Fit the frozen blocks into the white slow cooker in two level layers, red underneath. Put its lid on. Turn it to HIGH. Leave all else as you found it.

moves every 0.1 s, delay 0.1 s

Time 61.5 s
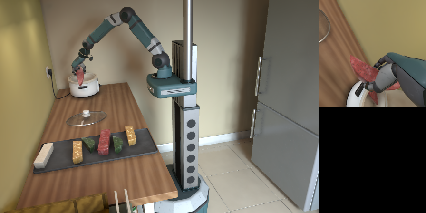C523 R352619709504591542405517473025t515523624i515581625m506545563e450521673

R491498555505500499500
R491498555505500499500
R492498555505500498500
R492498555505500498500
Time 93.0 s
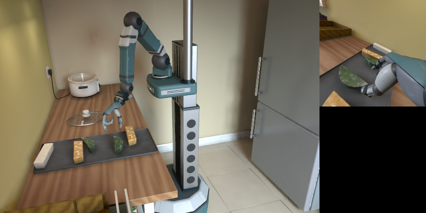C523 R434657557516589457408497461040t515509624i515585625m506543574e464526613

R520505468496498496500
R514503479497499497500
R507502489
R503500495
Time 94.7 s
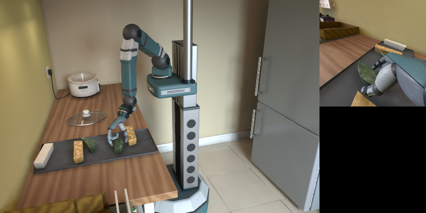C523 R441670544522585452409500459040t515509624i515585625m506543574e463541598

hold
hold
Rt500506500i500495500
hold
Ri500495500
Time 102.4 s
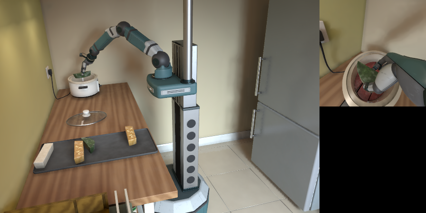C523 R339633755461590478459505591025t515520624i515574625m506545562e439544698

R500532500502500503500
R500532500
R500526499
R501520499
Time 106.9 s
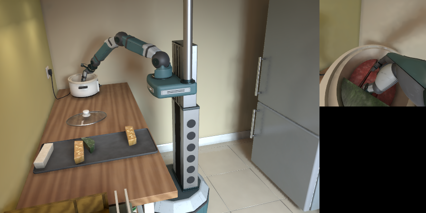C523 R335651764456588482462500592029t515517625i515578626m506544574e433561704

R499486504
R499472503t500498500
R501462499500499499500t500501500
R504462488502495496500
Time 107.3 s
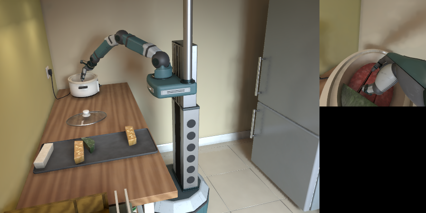C523 R334645765456588482462500592032t515514625i515578626m506544574e434558704

R507470478504490493500t500495500i500506500
R509483471505487490500
R509495469505486490500
R509500468505485490500
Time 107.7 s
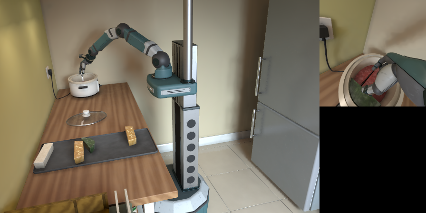C523 R338632755469593482448500586038t515510625i515583626m506544574e438547699

R509501467505485490500
R510502467505484490500
R510502467505484490500
R509502468504484491500
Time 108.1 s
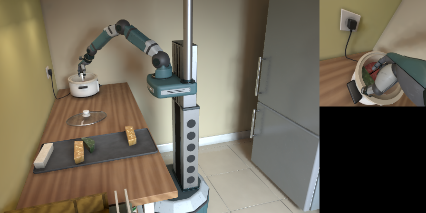C523 R342633741488598484430503571040t515509625i515584626m506544574e439541693

R509502468504484491500
R509501468504484491500
R510502468504484492500
R510502468504483492500
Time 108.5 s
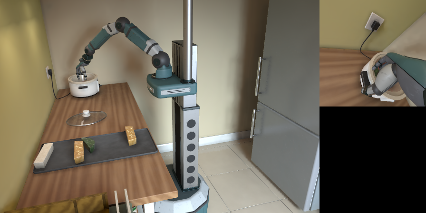C523 R347634728504599489416509553040t515509625i515584626m506544574e439536688

R509502468504483492500
R509502469504483492500
R509502469504483493500
R509502469504483493500
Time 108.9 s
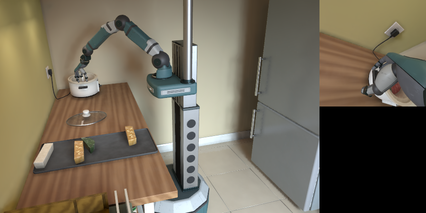C523 R351635715517598498407517531040t515509625i515584626m506544574e440533683

R509501469503483493500
R510502470503483493500
R510502470503483493500
R509502470503483494500
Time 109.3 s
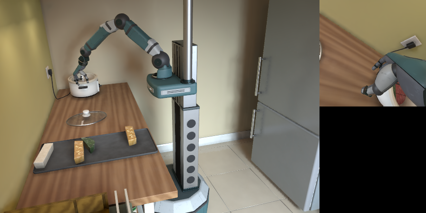C523 R355636702526596509404526508040t515509625i515584626m506544574e440531677

R509502470503483494500
R510503471503483494500
R510503471503482494500
R510502471503482494500
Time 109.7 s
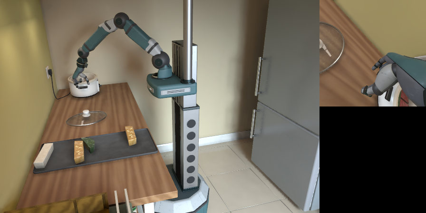C523 R359637690531593521407534484040t515509625i515584626m506544574e441529672

R510503471503483494500
R510503471502483495500
R510503471502482495500
R510503472502482494500
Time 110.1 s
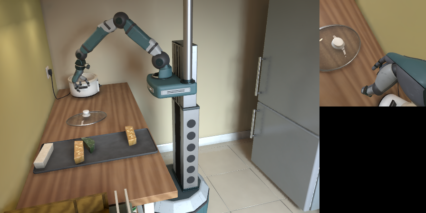C523 R363638679531589533418543462040t515509625i515584626m506544574e441528666

R510503472502482494500
R510503472502482495500
R511503473502482496500
R511503473502482495500
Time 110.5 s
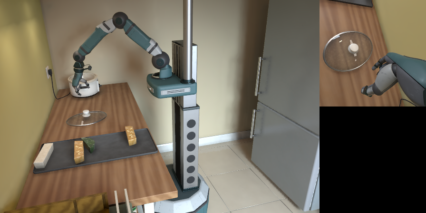C523 R367639667527586544435550443040t515509625i515584626m506544574e440528661

R510503473502483495500
R510504473502482495500
R511504473502482495500
R511503474502482496500
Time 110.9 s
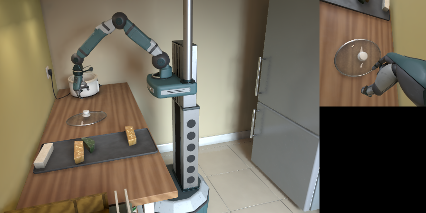C523 R370640657521583552453555431040t515509625i515584626m506544574e440528655

R511503474501482496500
R510504475501482495500
R510504475501482495500
R510504474501482496500
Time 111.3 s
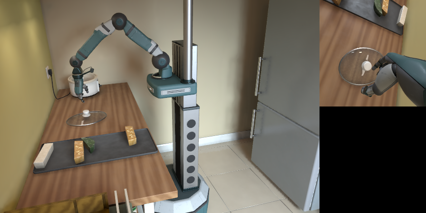C523 R374642645511581558481559422040t515509625i515584626m506544574e440529649

R511503475501482496500
R511503475501482495500
R511504476501482495500
R511505476501482495500
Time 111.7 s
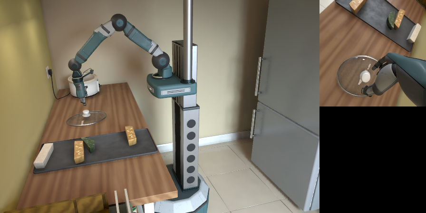C523 R378643633499579561507561421040t515509625i515584626m506544574e440530643

R511504476501482495500
R510504476501482496500
R510504476501482496500
R510504476501482495500
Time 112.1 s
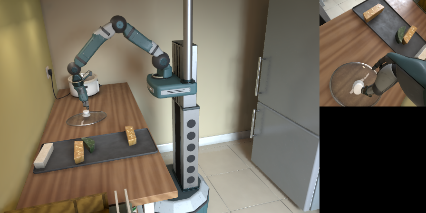C523 R382645623488579560532560427040t515509625i515584626m506544574e440531637

R510504476501482495500
R510504476500482495500
R511504476500482495500
R511505476500482495500
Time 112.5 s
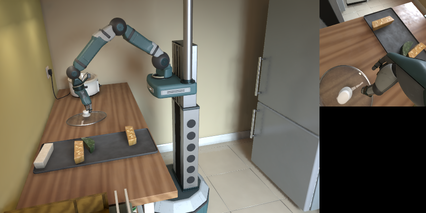C523 R386647611478580556555557439040t515509625i515584626m506544574e441534630

R510505477500483495500
R510505477500482495500
R510504476500482494500
R510504476501482494500
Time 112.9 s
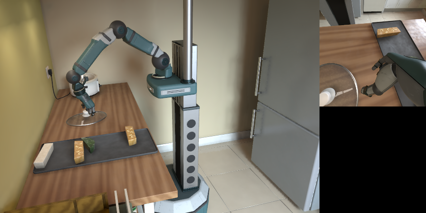C523 R389649600470582548573552457040t515509625i515584626m506544574e441537623

R509505476500483494500
R509505476500483494500
R510505475500482494500
R510505475500482494500
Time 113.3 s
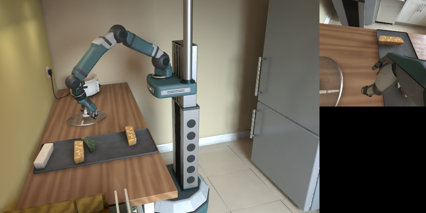C523 R393651589466585540587545478040t515509625i515584626m506544574e442542616

R510504475500482494500
R510504475500483493500
R510505475500483493500
R510505474500483493500
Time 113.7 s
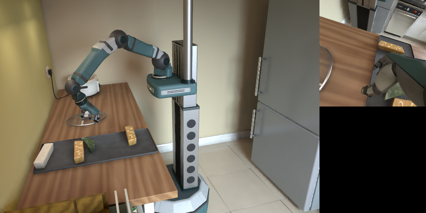C523 R397653577465588531593536502040t515509625i515584626m506544574e443548608

R510505474500483493500
R510505473500483492500
R509504476500484493500
R505503486500491496500
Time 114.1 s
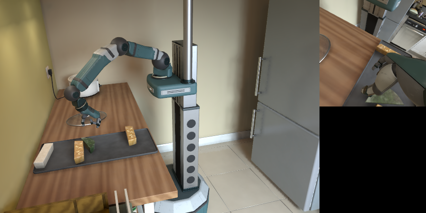C523 R401656565469592522593525526040t515509625i515584626m506544574e445557601

R501501496500497499500
hold
hold
hold
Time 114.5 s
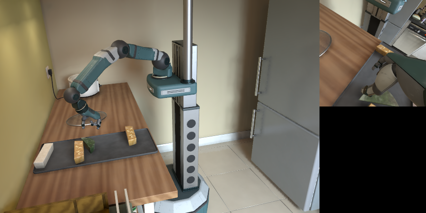C523 R402656563470593520592523531040t515509625i515584626m506544574e445560598

R501500499500499500500
R504502489500493497500
R508504478500486493500
R510505472500484492500
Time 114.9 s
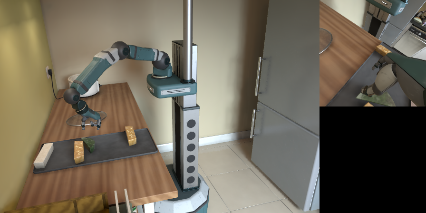C523 R403657559471594518590520537040t515509625i515584626m506544574e445562597

R509505473500485492500
R507504480500488494500
R505503487500492496500
R502501494500496498500
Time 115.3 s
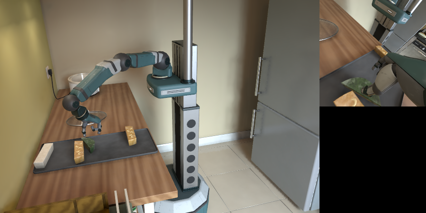C523 R407659549479597512583511555040t515509625i515584626m506544574e447576591

R500500498
hold
hold
R499505500
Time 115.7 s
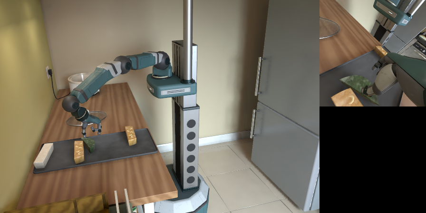C523 R407659548480597512582510557040t515509625i515584626m506544574e448580590

R497510499
R495515498
R495517498
R498515499500500500500
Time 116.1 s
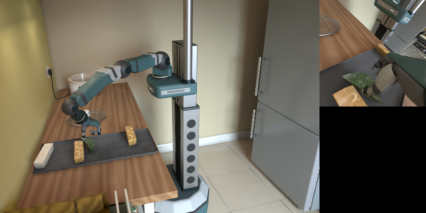C523 R406663547480597512582510556040t515509625i515584626m506544574e447585590

R500510500
R502507501
R502506501
R502506502
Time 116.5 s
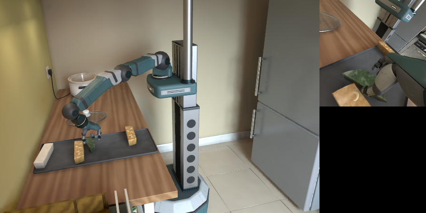C523 R406668547480597512582510556040t515509625i515584626m506544574e447591590

R502506502
R502505502
R502504501
hold
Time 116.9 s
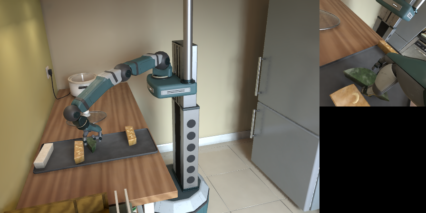C523 R406670548480597512582510556040t515509625i515584626m506544574e447590590

hold
Rt500506500i500496500
hold
Ri500496500
Rt500504500i500495500
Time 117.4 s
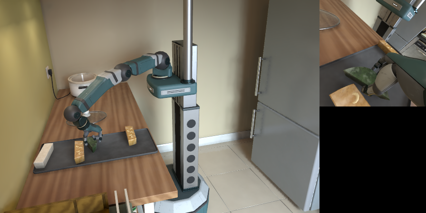C523 R407671548480597512582510556035t515512625i515581626m506544574e447590590

Ri500495500
Rt500503500i500495500
Rt500504500i500494500
Ri500494500
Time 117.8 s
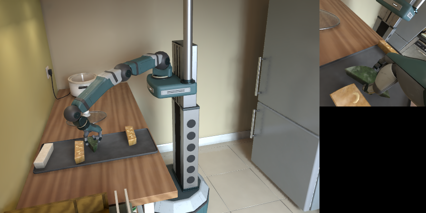C523 R407671548480597512582510556029t514516625i515576626m506544574e447590590

Rt500505500i500494500
Rt501504499i501495499
Rt501511498i501489498m500500498
Rt502518496i503482495m500500497
Rt501519496i502482495m500500497
Rt501520496i502480495m500500497
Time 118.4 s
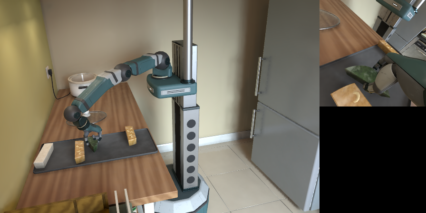C523 R407671548480597512582510556024t515519624i516572625m506544572e447590590

Ri502481495m500500497
Rt502520496m500500497
Rm500500497
hold
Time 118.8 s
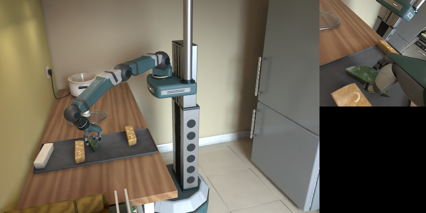C523 R407671548480597512582510556024t515519624i515572625m506544568e447590590

R504500502501502501500m500500497
R508500505503505503500
R514499507506509504500m500500497
R518500509509512506500
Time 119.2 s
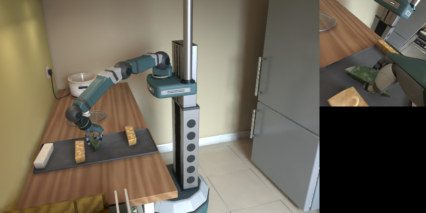C523 R409671549478596516585511552024t515519624i515572625m506544565e448587590

R519500509511513506500
R519500510512513506500m500501499
R518501509513512506500
R516500508513511505500
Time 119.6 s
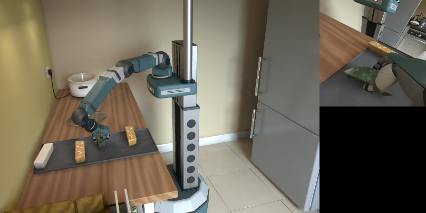C523 R417671554475590536592511537024t515519624i515572625m506544563e450584588

R513495507512510504500
R510486505510508504500
R506472503506504502500
R502460502
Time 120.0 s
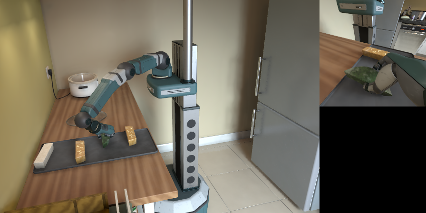C523 R423667556476581554596511527024t515519624i515572625m506545563e452587586

R500454501
R499453501
R499454500
R500454500
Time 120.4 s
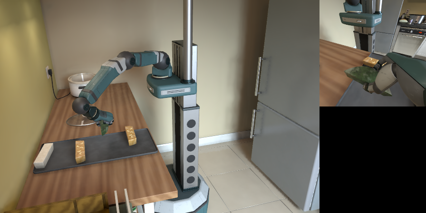C523 R423650557476581554596511527024t514519624i515572625m506545563e453573588

R500454501501501500500
R499455504501502501500
R494462513500506504500
R490471523499511508500
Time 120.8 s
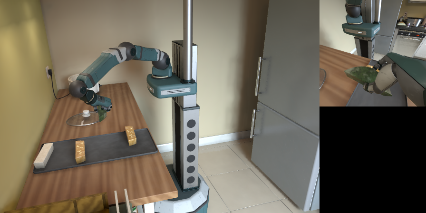C523 R422628558476580555596512525024t514519624i515572625m506545563e455562590

R488483528499514510500
R487492530499515510500
R486497529500516509500
R486497529500516509500
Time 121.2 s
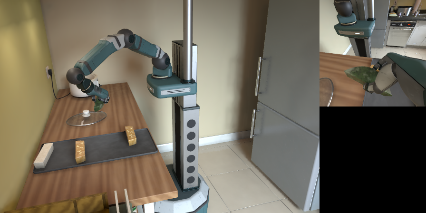C523 R418622570477577559597526504024t514519624i515572625m506545563e454547600

R486497529499516509500
R487497528499516509500
R488497527500516509500
R487497527500517509500
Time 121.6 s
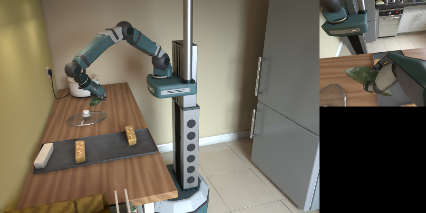C523 R412621583481574564590539481024t514519624i515572625m506545563e452538609

R487497527500517508500
R488497527500516508500
R488497526500516508500
R488497526500517508500
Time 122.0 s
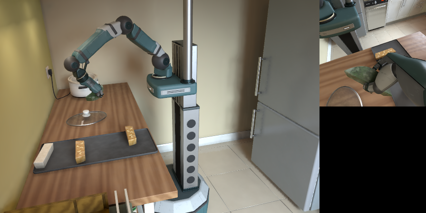C523 R407620596489572568577549460024t514519624i515572625m506545563e451531618

R488497526501517507500
R488497525501517507500
R487497524500517507500t503520496
R488497525500517507500
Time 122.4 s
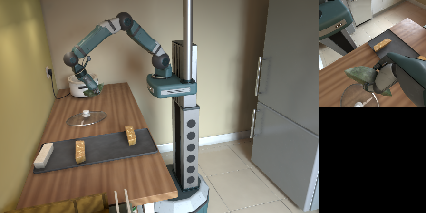C523 R402619607500571571559557443024t515519624i515572625m506545563e450527627

R488497525500517507500
R488498525501517506500
R488497524501517506500
R489497524501517506500
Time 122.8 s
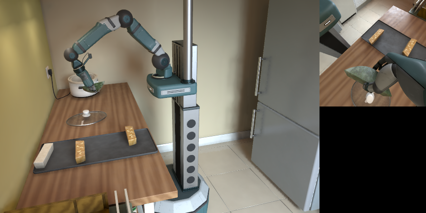C523 R398618619511571570537563431024t515519624i515572625m506545563e450524634

R489497524500517507500
R488497525500517507500
R488498525501518506500
R488498525501518506500
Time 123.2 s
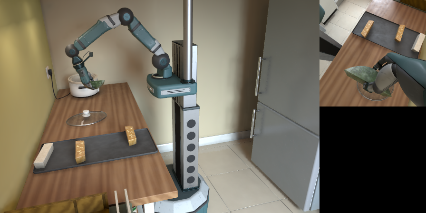C523 R393617630522572566511566425024t515519624i515572625m506545563e450522641

R488498524500517506500
R488497525500517506500
R488498525501517506500
R488498525501518506500
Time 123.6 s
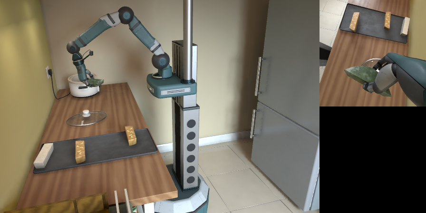C523 R389617642533573560486566427024t516519624i515572625m506545563e450520648

R488498525500518506500
R488498526500517505500
R488499526500517505500
R488500526500517506500
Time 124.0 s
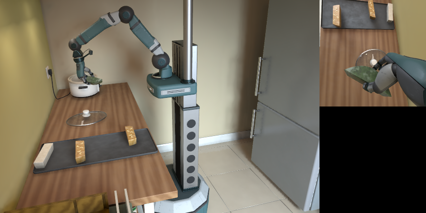C523 R384616653542576550462565434024t516519624i515572625m506545563e450520653

R488499526500518506500
R488499527500518506500
R487500528500517506500
R487500528500517506500
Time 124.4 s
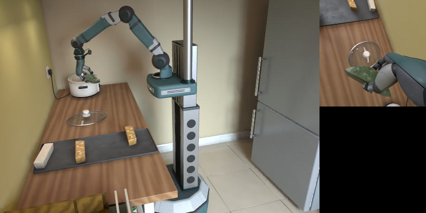C523 R380616664547579539440561448024t516519624i515572625m506545563e450520659

R488500528500517506500
R488499528500517506500
R488500529500518506500
R488501529500518506500
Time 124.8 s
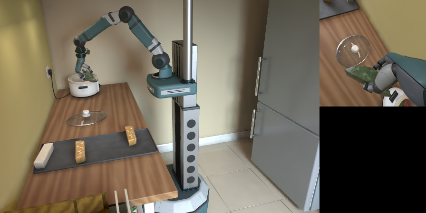C523 R375617676549583527424555466024t516519624i515572625m506545563e450520664

R488501530500517506500
R488501530500517506500
R488501531500517507500
R488501531500517507500
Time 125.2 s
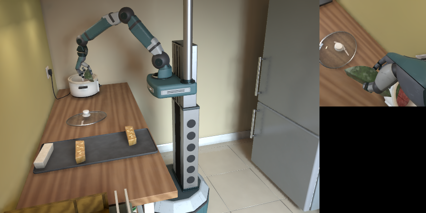C523 R370618689546588513413548488024t516519624i515572625m506545563e449522669

R488501531499517507500
R488502531499517507500
R488503532499517507500
R488503532499517507500t500520496
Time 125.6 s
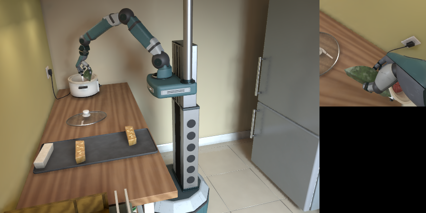C523 R365619702539592502409539511024t516519624i515572625m506545563e448523675

R488503532499517508500
R488503533499517508500
R488503534499516508500
R489504531499515507500
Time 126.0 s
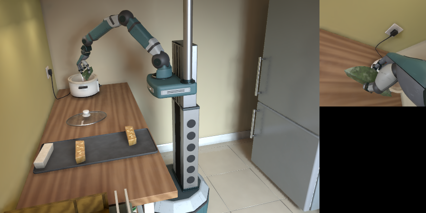C523 R359621715528596491411529534024t515519624i515572625m506545563e447526680

R493502519499509505500
R498501507500503502500
hold
hold
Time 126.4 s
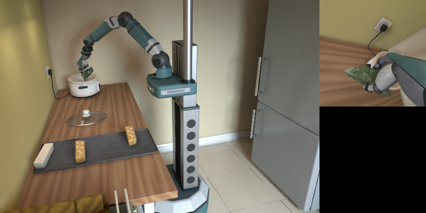C523 R357622722521597488414524544024t515519624i515572625m506545563e445529684

R496500514499507504500
R490502528499514507500
R488504534498516509500
R488505534498516509500
